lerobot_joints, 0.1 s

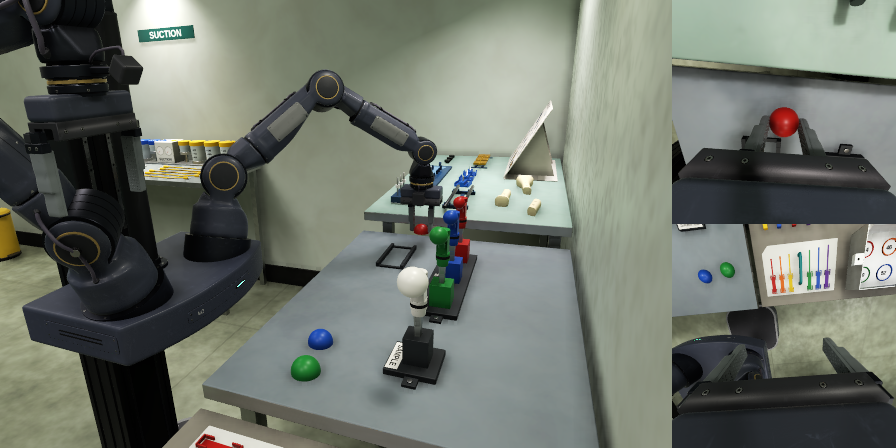R joints -32 -19 -22 101 -27 100 7, 271 -329 1159, 0 0 -100, 0 -100 0, 110. L joints 35 42 -2 69 -18 57 -118, 478 540 850, 0 2 -100, 100 0 0, 41. Torso joints 499. Base. Camera 769 -735 1294, -38 87 -31, 92 39 -4
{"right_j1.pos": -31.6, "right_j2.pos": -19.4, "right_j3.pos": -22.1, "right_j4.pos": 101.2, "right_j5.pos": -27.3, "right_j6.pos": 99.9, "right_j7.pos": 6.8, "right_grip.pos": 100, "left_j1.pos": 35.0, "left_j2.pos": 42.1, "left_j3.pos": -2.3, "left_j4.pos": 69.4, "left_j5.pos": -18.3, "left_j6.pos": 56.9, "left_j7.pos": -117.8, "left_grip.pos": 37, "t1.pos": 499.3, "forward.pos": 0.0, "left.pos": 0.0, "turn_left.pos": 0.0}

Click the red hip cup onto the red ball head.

{"right_j1.pos": -31.6, "right_j2.pos": -19.4, "right_j3.pos": -22.1, "right_j4.pos": 101.2, "right_j5.pos": -27.3, "right_j6.pos": 99.8, "right_j7.pos": 6.8, "right_grip.pos": 100, "left_j1.pos": 28.4, "left_j2.pos": 37.3, "left_j3.pos": -4.2, "left_j4.pos": 71.3, "left_j5.pos": -21.7, "left_j6.pos": 59.8, "left_j7.pos": -112.1, "left_grip.pos": 28, "t1.pos": 499.3, "forward.pos": 0.0, "left.pos": 0.2, "turn_left.pos": 0.0}
